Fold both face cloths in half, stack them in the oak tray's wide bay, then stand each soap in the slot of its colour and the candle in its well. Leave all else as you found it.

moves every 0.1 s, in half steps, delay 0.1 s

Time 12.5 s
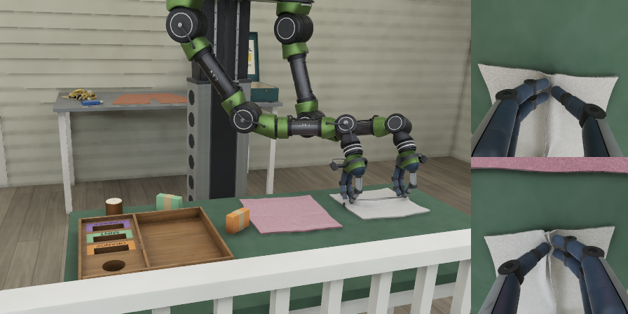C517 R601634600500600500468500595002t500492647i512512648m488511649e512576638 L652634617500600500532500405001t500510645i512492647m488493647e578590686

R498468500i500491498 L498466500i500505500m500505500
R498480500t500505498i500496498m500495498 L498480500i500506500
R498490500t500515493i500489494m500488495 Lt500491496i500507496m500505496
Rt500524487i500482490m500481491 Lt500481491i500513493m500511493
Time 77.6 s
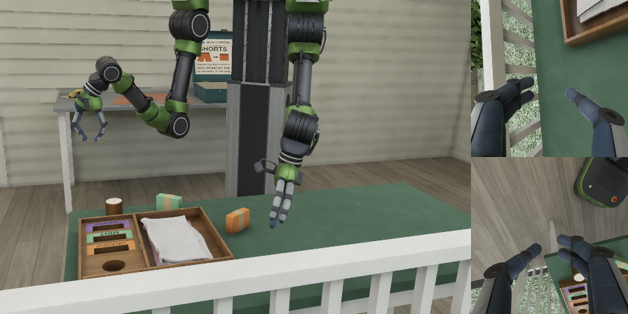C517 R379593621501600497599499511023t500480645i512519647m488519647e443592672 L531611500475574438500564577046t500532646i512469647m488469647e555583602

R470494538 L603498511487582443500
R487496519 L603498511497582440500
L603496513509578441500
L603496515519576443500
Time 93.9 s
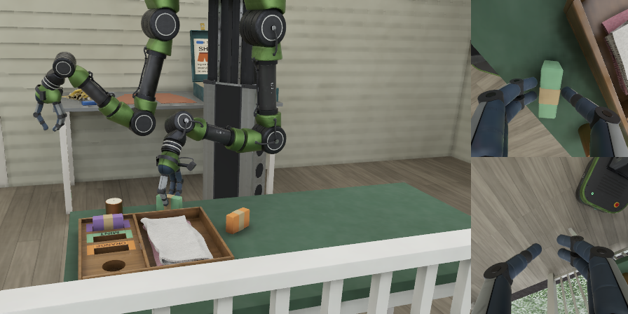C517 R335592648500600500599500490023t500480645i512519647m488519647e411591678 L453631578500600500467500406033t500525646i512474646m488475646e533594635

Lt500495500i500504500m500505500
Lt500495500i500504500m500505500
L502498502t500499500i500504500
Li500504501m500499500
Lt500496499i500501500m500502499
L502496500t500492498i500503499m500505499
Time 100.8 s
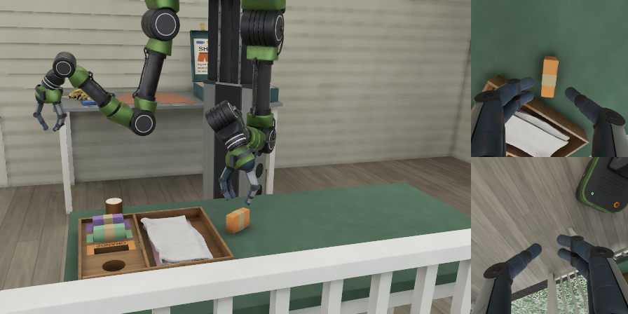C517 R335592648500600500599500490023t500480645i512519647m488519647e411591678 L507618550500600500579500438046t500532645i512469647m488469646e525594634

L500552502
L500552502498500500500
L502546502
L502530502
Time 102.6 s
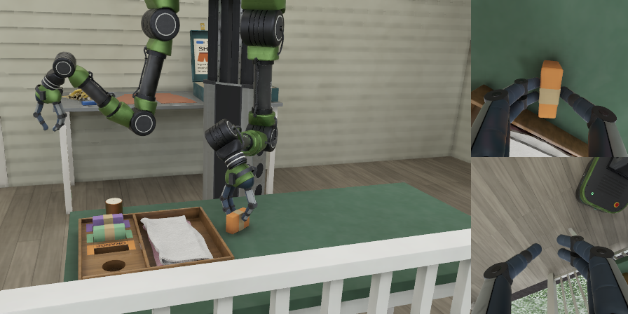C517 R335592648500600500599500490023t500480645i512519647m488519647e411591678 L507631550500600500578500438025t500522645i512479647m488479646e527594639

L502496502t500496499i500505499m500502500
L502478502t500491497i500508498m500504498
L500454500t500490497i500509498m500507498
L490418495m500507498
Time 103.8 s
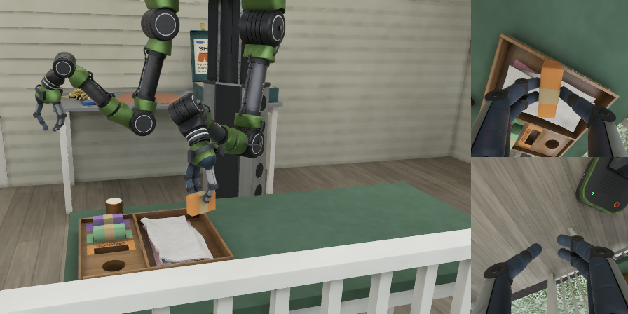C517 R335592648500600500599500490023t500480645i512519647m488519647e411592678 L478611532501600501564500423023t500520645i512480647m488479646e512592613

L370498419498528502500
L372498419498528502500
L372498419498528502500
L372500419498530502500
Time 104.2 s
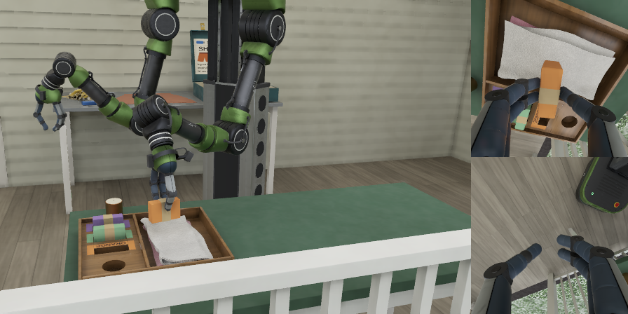C517 R335592648500600500599500490023t500480645i512519647m488519647e411592678 L455611518501600500550500413023t500520645i512480647m488479646e499585598

L374504421498530502500
L386516428498526502500
L405528441498518502500
L440542463498510502500
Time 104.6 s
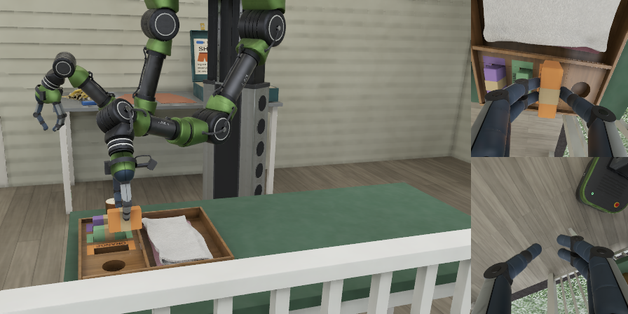C517 R335592648500600500599500490023t500480645i512519647m488519647e411592678 L433612504501600501535500406023t500520645i512480647m488479646e485574586

L473546481
L496536494
L504520500
hold
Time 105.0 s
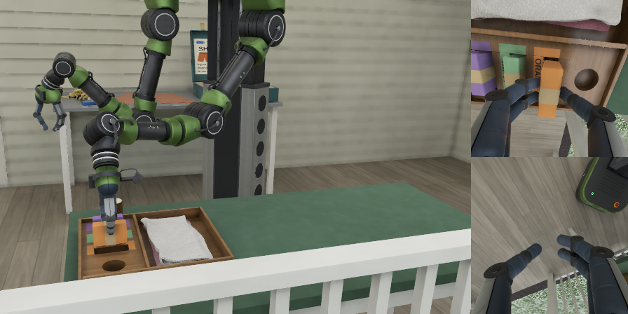C517 R335592648500600500599500490023t500480645i512519647m488519647e411592678 L427619501501600500532500405023t500520645i512480647m488479646e480568582

L504500502
hold
L502498502
L502506502502500502500
L504514500504498504500
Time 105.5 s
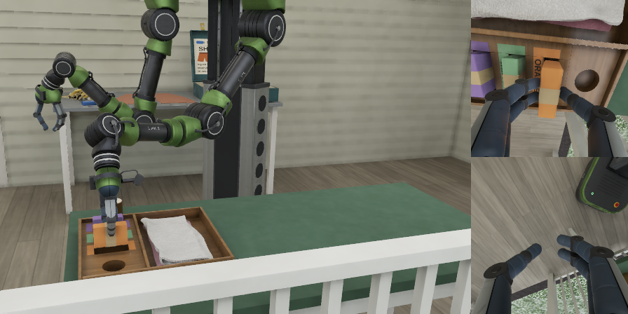C517 R335592648500600500599500490023t500480645i512519647m488519647e411592678 L428620501501600500532500405023t500520645i512480647m488479646e480569582

L504518500
L502518500
L502522502
L502524502
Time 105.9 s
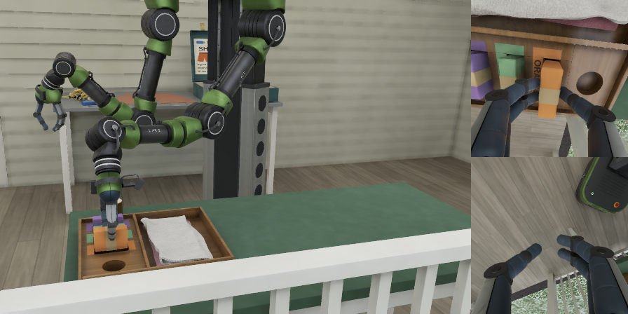C517 R335592648500600500599500490023t500480645i512519647m488519647e411592678 L428623501499600502533502406023t500520645i512480647m488479646e480568581

L502526502
L502524502
L502516502
hold
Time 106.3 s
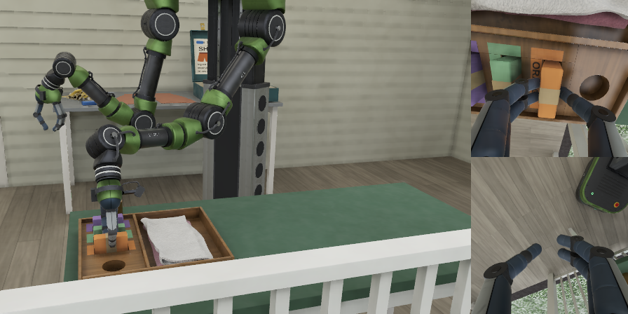C517 R335592648500600500599500490023t500480645i512519647m488519647e411592678 L428628501499600502533502406023t500520645i512480647m488479646e480568581

hold
hold
Lt500494498i500507498m500505498
L502492502t500498499i500502499m500502499
L502476502t500501500i500499500m500499500
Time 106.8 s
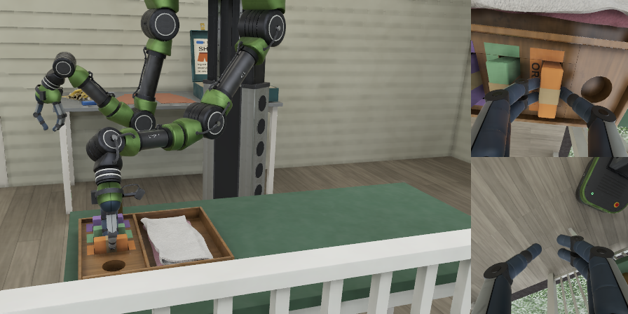C517 R335592648500600500599500490023t500480645i512519647m488519647e411592678 L428629501499600502533502406023t500521645i512480647m488479646e480568581

L502454504t500502500i500498500m500498500
L499426514t500503500i500497500m500496500
L496408532500502500500t500501500i500499500m500499500
L486418569500516500500t500505500i500494500m500495500
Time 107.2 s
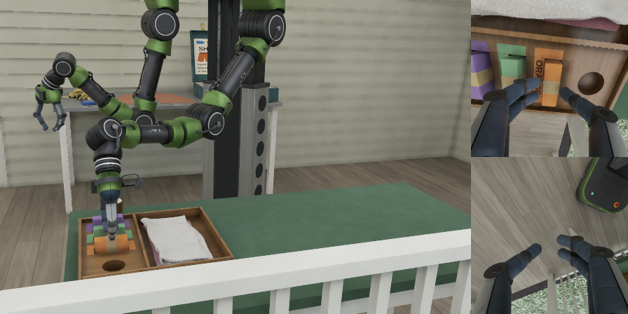C517 R335592648500600500599500490023t500480645i512519647m488519647e411592678 L428620502499600501533502406029t500523645i512478647m488477646e480569582

L477444603500530498500t500513500i500487499m500487500
L471474632500540498500t500518500i500482499m500483500
L469488640500540498500i500486500
L469496642500540500500m500492500
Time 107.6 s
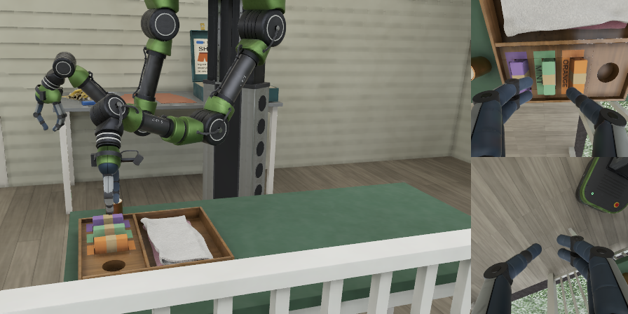C517 R335592648500600500599500490023t500480645i512519647m488519647e411592678 L423611520500600500516501401055t500537645i512465646m488464646e482576591

L469500642500540500500
L469502642500542500500
L471504638500542500500
L473510628500536500500
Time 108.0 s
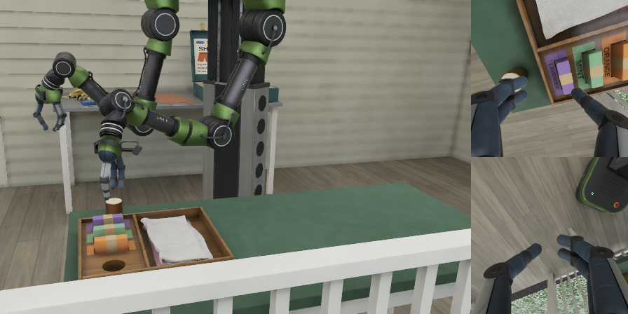C517 R335592648500600500599500490023t500480645i512519647m488519647e411592678 L418611544500600500492500400065t500542645i512460647m488459646e487583605

L478518609502528500500
L486530573502516500500
L494538538
L499530512
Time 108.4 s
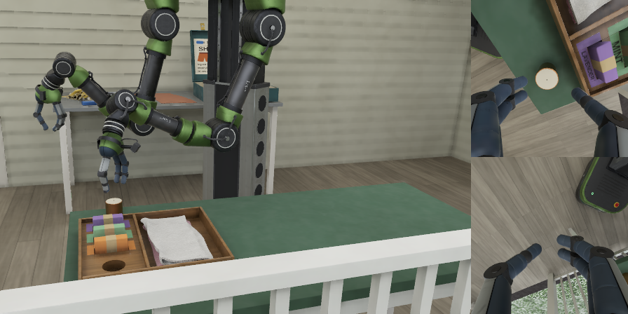C517 R335592648500600500599500490023t500480645i512519647m488519647e411592678 L414614562500600500476500403065t500542645i512460647m488459646e491587614

hold
hold
hold
L502518500
L502538500
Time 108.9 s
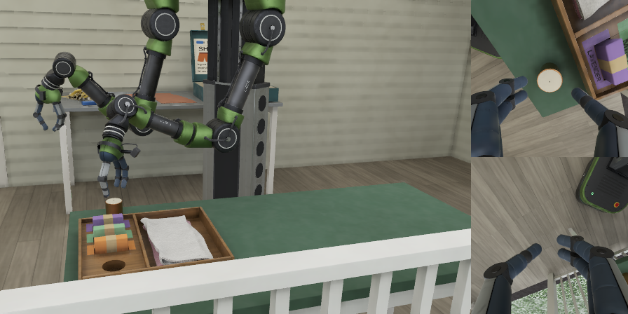C517 R335592648500600500599500490023t500480645i512519647m488519647e411592678 L413617563500600500476500403065t500542645i512460647m488459646e492588615

L502554500
L502558500
L502554500
L504548502
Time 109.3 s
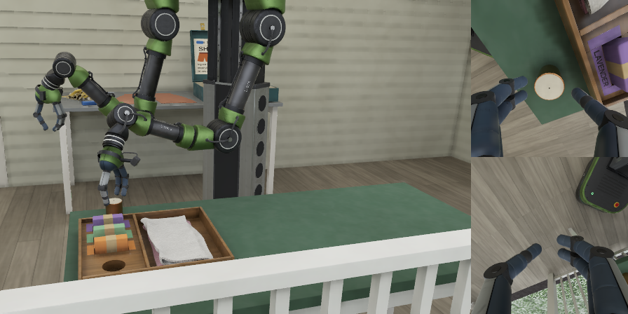C517 R335592648500600500599500490023t500480645i512519647m488519647e411592678 L413625562500600500476500403065t500542645i512460647m488459646e494588616

L504530502
hold
L502502500
hold
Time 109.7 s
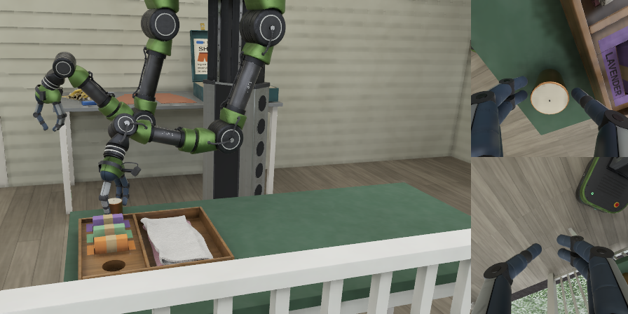C517 R335592648500600500599500490023t500480645i512519647m488519647e411592678 L413632562500600500476500403065t500542645i512460647m488459646e495589616

hold
Lt500495500i500505499m500505500
Li500505499
Lt500495500i500505500m500505500
Lt500495500i500505500m500505500
Lt500495500i500505500m500505500
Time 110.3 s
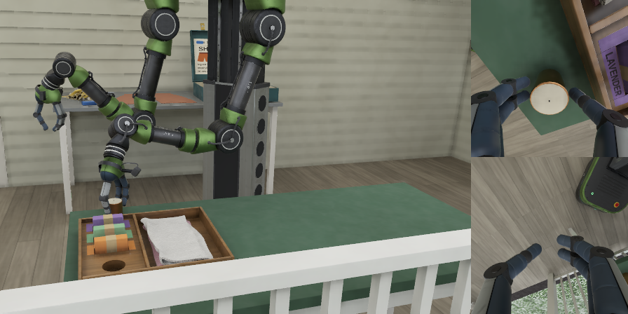C517 R335592648500600500599500490023t500480645i512519647m488519647e411592678 L413632562500600500476500403056t500537645i512464646m488463646e495589616

Lt500495500i500505500m500505500
Lt500495500i500505500m500505500
Lt500495500i500504500m500505500
Lt500501500i500504500m500505500
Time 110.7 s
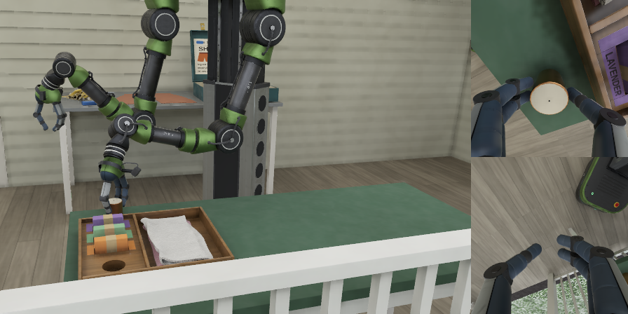C517 R335592648500600500599500490023t500480645i512519647m488519647e411592678 L413632562500600500476500403046t500532645i512469646m488469646e495589616

L502498502t500499500i500500501m500501500
Lt500496499i500502499m500503499
L502494500t500491498i500505499m500505499
L502478500t500489497i500507498m500506498
L502456500t500490498m500507499
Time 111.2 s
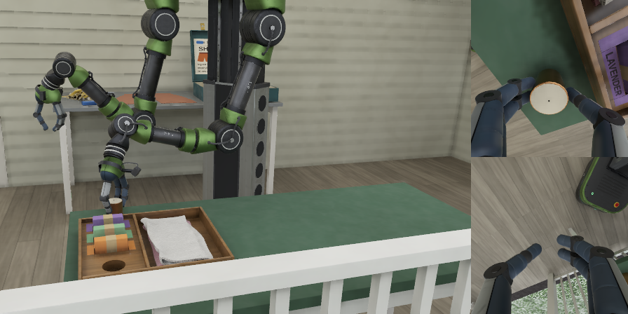C517 R335592648500600500599500490023t500480645i512519647m488519647e411592678 L413632562500600500476500403043t500531645i512471646m488470646e495589616

L504422494i500508498
L507400484i500508499m500508499
L515402447
L527424410m500508498
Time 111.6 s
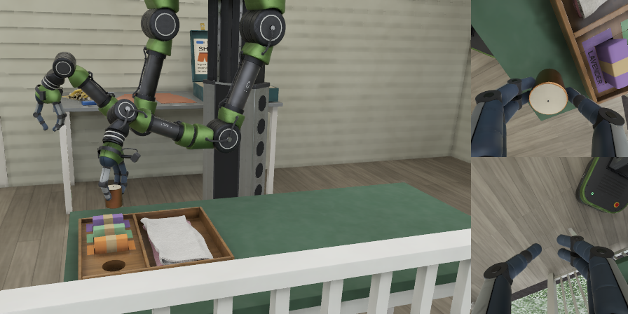C517 R335592648500600500599500490023t500480645i512519647m488519647e411592678 L414618561500600500476500403042t500530645i512471646m488470647e493588615

L536454378
L539478364
L539492360
L539496362
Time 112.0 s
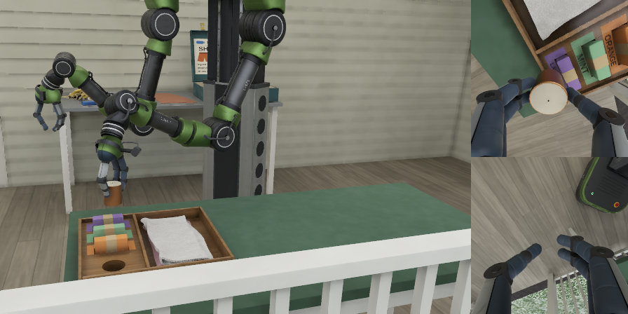C517 R335592648500600500599500490023t500480645i512519647m488519647e411592678 L419611540500600501476501403042t500530645i512471647m488471646e489585606

L539496362
L539496362
L539498360
L541498360498500500500
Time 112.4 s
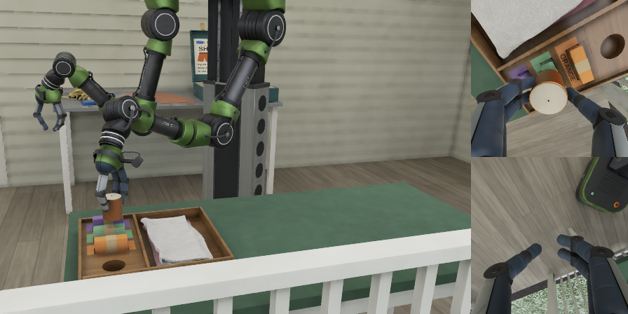C517 R335592648500600500599500490023t500480645i512519647m488519647e411592678 L425611515500600501476501403042t500530645i512471647m488471646e487579594

L541502362
L537506370
L532520386
L525532411
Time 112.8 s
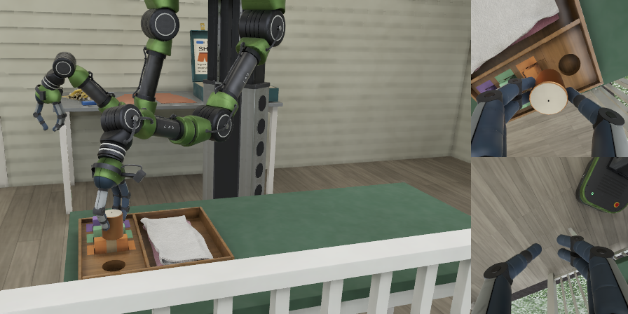C517 R335592648500600500599500490023t500480645i512519647m488519647e411592678 L432612491501600501476501403042t500530645i512471647m488471646e486570579

L517544445
L507546478
L502534496
hold
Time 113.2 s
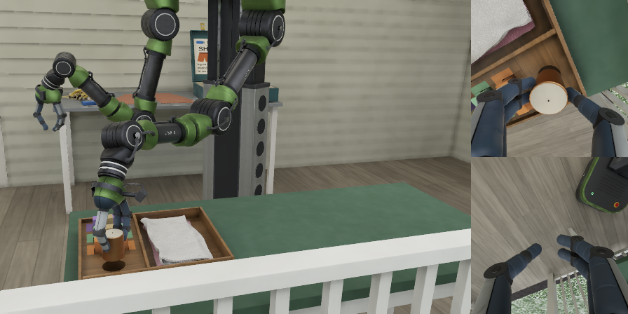C517 R335592648500600500599500490023t500480645i512519647m488519647e411592678 L434619481500600501476501403042t500530645i512471647m488471646e485563571

hold
hold
L502508504
L502516504502500500500
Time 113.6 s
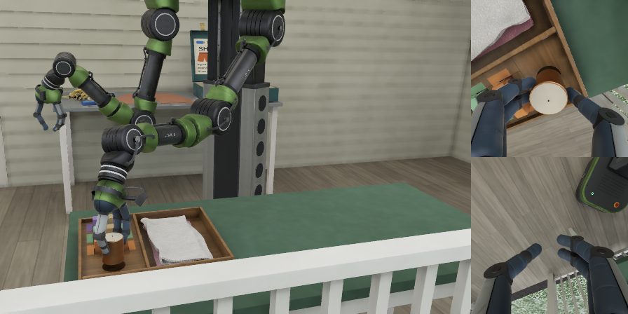C517 R335592648500600500599500490023t500480645i512519647m488519647e411592678 L434621481500600500476500403042t500530645i512471647m488471646e485563571

L502522504
L502520502
L502520502
L502522500
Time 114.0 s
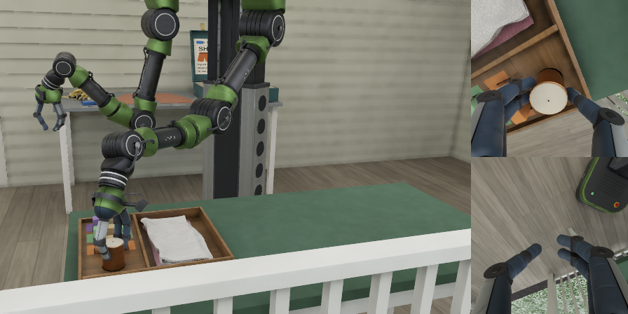C517 R335592648500600500599500490023t500480645i512519647m488519647e411592678 L434625482501600501476501403042t500530645i512471647m488471646e485563571

L502524500
L502524502
L502518502
hold
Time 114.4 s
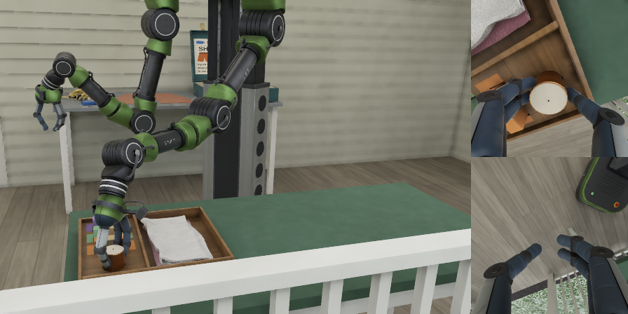C517 R335592648500600500599500490023t500480645i512519647m488519647e411592678 L434629481500600501476501403042t500530645i512471647m488471646e485562570

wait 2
Lt500493499i500505499m500506499
L502494502t500498500i500502500m500502500
L502478502t500501500i500499500m500499500
L502456502t500502500i500498500m500498500
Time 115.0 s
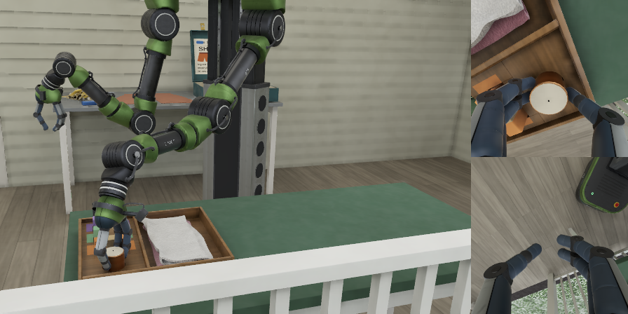C517 R335592648500600500599500490023t500480645i512519647m488519647e411592678 L434630481500600501476501403043t500531645i512471647m488471647e485562570

L502424504t500503500i500496500m500497500
L505398510t500504500i500496500m500496500
L509382528t500504500i500495500m500495500
L515380549
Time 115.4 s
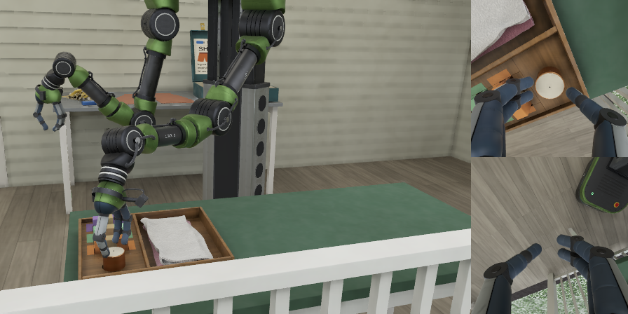C517 R335592648500600500599500490023t500480645i512519647m488519647e411592678 L434619482500600501476501403049t500534645i512468647m488468647e486564571

L522388573
L525400591
L527414597
L525426595
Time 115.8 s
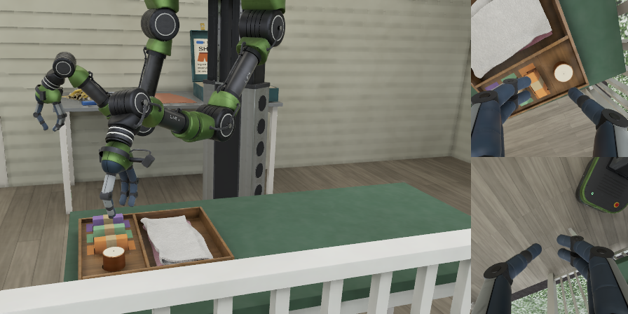C517 R335592648500600500599500490023t500480645i512519647m488519647e411592678 L437599492500600500476500403055t500537645i512465647m488464647e488570577

L522442577
L517458557
L510478534
L505490514
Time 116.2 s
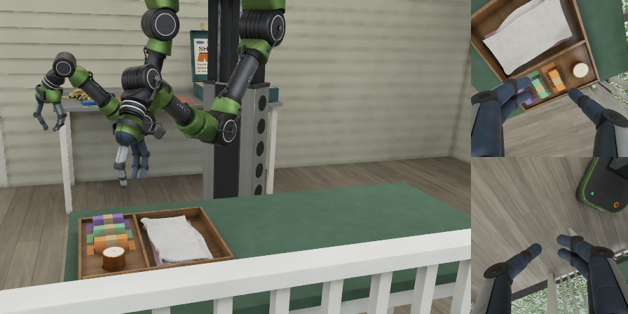C517 R335592648500600500599500490023t500480645i512519647m488519647e411592678 L441588506500600500476500403055t500537645i512464647m488464647e490575584

hold
hold
hold
L502498502
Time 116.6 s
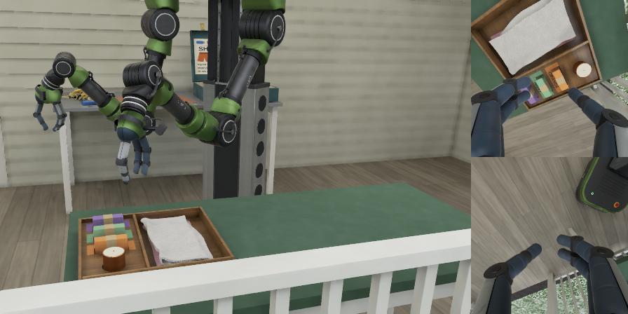C517 R335592648500600500599500490023t500480645i512519647m488519647e411592678 L441587508500600501476501403055t500537645i512464647m488464647e490575584

hold
hold
hold
hold
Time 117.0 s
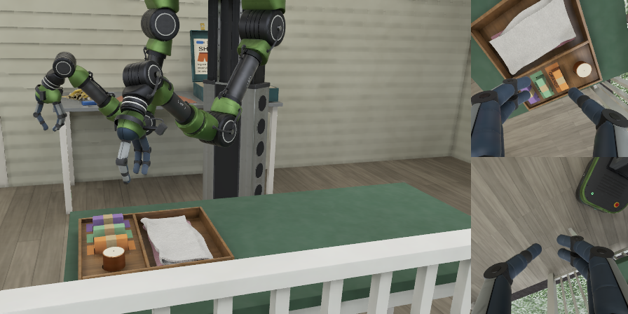C517 R335592648500600500599500490023t500480645i512519647m488519647e411592678 L441587508500600501476501403055t500537645i512464647m488464647e490575584

hold
hold
hold
hold
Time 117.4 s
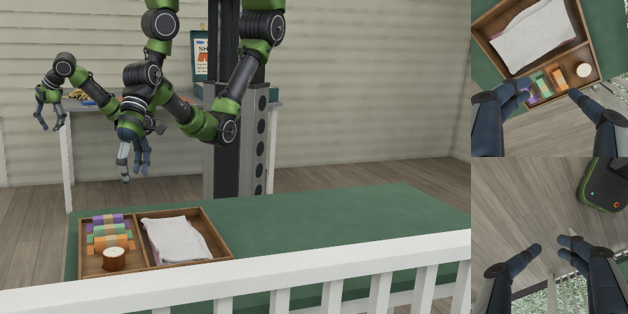C517 R335592648500600500599500490023t500480645i512519647m488519647e411592678 L441587508500600501476501403055t500537645i512464647m488464647e490575584

done
